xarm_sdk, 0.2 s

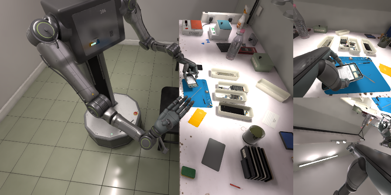R 738 -53 1073, 20 11 97, 6 99 -13, 114, tips 18 -44 125, 25 155 125, 5 154 126, -15 155 122, -37 148 100. L 557 409 820, 48 -39 -79, -61 -79 1, 32, tips 18 -22 148, 19 -90 149, 8 -53 77, -12 -50 68, -26 -49 62. Camera 912 -456 1658, -44 47 -77, 74 67 -1
right.set_servo_cartesian([738.0, -53.1, 1073.0, -7.3, 10.8, -4.7])
right.set_gripper_position(850)
right.move_thumb(18.0, -43.6, 125.3)
right.move_index(25.0, 154.7, 125.4)
right.move_middle(4.5, 154.2, 126.0)
right.move_ring(-15.1, 155.2, 121.6)
right.move_little(-36.7, 148.2, 100.0)
left.set_servo_cartesian([557.0, 409.2, 820.0, 179.0, -38.2, -37.0])
left.set_gripper_position(241)
left.move_thumb(17.6, -21.5, 147.9)
left.move_index(18.7, -90.2, 149.3)
left.move_middle(7.7, -53.2, 76.7)
left.move_ring(-12.2, -50.5, 68.3)
left.move_little(-25.7, -49.1, 62.1)

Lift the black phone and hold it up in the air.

right.set_servo_cartesian([738.0, -53.0, 1073.0, -7.3, 10.8, -4.7])
right.move_thumb(17.3, -43.3, 124.9)
right.move_index(24.9, 153.9, 125.5)
right.move_middle(4.6, 154.2, 126.0)
right.move_ring(-15.0, 155.7, 122.1)
right.move_little(-37.3, 149.5, 98.1)
left.set_servo_cartesian([569.0, 390.1, 864.8, 177.5, -38.5, -40.6])
left.set_gripper_position(126)
left.move_thumb(19.6, -43.5, 142.9)
left.move_index(20.5, -68.2, 144.3)
left.move_middle(7.8, -53.6, 76.1)
left.move_ring(-11.8, -50.9, 67.0)
left.move_little(-25.9, -49.2, 60.8)
